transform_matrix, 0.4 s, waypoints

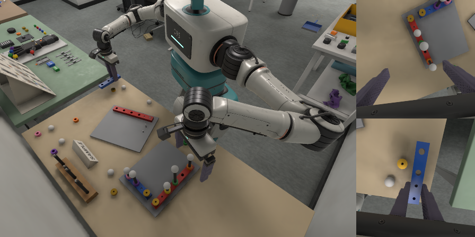R 383 -354 49, 0 0 -100, 36 -93 0, 25. L 310 400 228, 0 0 -100, 6 -100 0, 128. Base. Camera 489 645 804, -30 -56 -77, -88 47 0
right matrix: 0.933 0.361 0.000 0.383 0.361 -0.933 0.000 -0.354 0.000 0.001 -1.000 0.049; gripper: 0.025
left matrix: 0.998 0.059 0.002 0.310 0.059 -0.998 -0.001 0.400 0.002 0.001 -1.000 0.228; gripper: 0.128
base: 0.000 0.000 0.000

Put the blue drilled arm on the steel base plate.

right matrix: 0.876 0.483 -0.006 0.376 0.483 -0.876 0.001 -0.198 -0.004 -0.004 -1.000 0.086; gripper: 0.000
left matrix: 0.998 0.059 0.002 0.310 0.059 -0.998 -0.002 0.400 0.002 0.002 -1.000 0.228
